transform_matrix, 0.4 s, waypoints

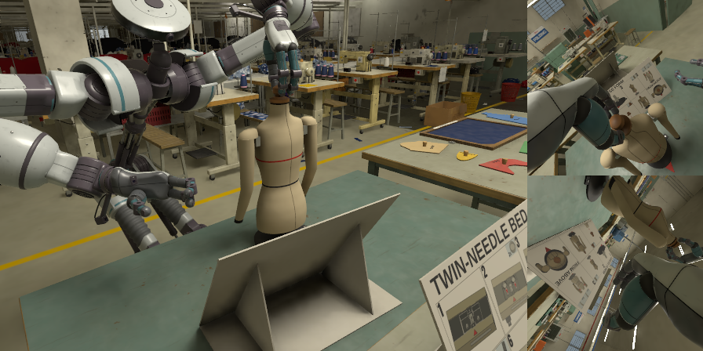R 600 -421 265, 91 -42 4, 42 91 0, 71, tips 22 12 153, 30 103 154, 6 103 154. L 659 -55 458, -1 0 -100, -82 58 1, 38, tips 22 -29 153, 29 -87 155, 6 -87 154. Base. Camera 1141 -865 593, -52 77 -38, 84 54 -3
right matrix: 0.032 0.418 0.908 0.600 -0.014 0.909 -0.417 -0.421 -0.999 0.001 0.035 0.265; gripper: 0.071; thumb: 0.022 0.012 0.153; index: 0.030 0.103 0.154; middle: 0.006 0.103 0.154
left matrix: -0.578 -0.816 -0.008 0.659 -0.816 0.578 -0.002 -0.055 0.006 0.005 -1.000 0.458; gripper: 0.038; thumb: 0.022 -0.029 0.153; index: 0.029 -0.087 0.155; middle: 0.006 -0.087 0.154
base: 0.000 0.000 0.000

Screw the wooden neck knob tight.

right matrix: 0.031 0.418 0.908 0.601 -0.014 0.909 -0.417 -0.421 -0.999 0.000 0.034 0.264; index: 0.030 0.104 0.154
left matrix: 0.178 -0.984 0.000 0.660 -0.984 -0.178 -0.005 -0.056 0.005 0.001 -1.000 0.458
